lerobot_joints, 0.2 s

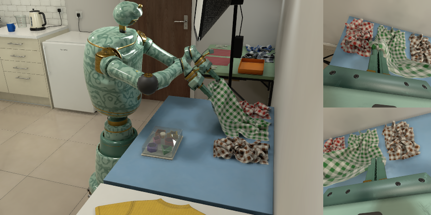R joints 91 36 -86 113 69 -100 112, 585 -135 1006, 72 -3 -70, -5 -100 0, 2. L joints 60 17 -47 108 55 -117 87, 602 88 1019, 74 -5 -67, -6 -100 1, 2. Torso joints 303. Base. Camera 737 -1626 1638, -24 87 -43, 97 25 -2
{"right_j1.pos": 90.6, "right_j2.pos": 36.1, "right_j3.pos": -86.1, "right_j4.pos": 113.1, "right_j5.pos": 69.4, "right_j6.pos": -100.5, "right_j7.pos": 112.4, "right_grip.pos": 2, "left_j1.pos": 60.1, "left_j2.pos": 17.2, "left_j3.pos": -46.7, "left_j4.pos": 108.1, "left_j5.pos": 55.3, "left_j6.pos": -117.0, "left_j7.pos": 86.7, "left_grip.pos": 2, "t1.pos": 302.6, "forward.pos": 0.0, "left.pos": 0.0, "turn_left.pos": 0.0}

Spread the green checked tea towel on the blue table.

{"right_j1.pos": 91.7, "right_j2.pos": 36.8, "right_j3.pos": -85.8, "right_j4.pos": 115.5, "right_j5.pos": 68.7, "right_j6.pos": -102.8, "right_j7.pos": 114.8, "right_grip.pos": 0, "left_j1.pos": 61.0, "left_j2.pos": 17.7, "left_j3.pos": -47.5, "left_j4.pos": 109.9, "left_j5.pos": 55.0, "left_j6.pos": -117.7, "left_j7.pos": 88.0, "left_grip.pos": 0, "t1.pos": 301.5, "forward.pos": 0.0, "left.pos": 0.1, "turn_left.pos": 0.0}
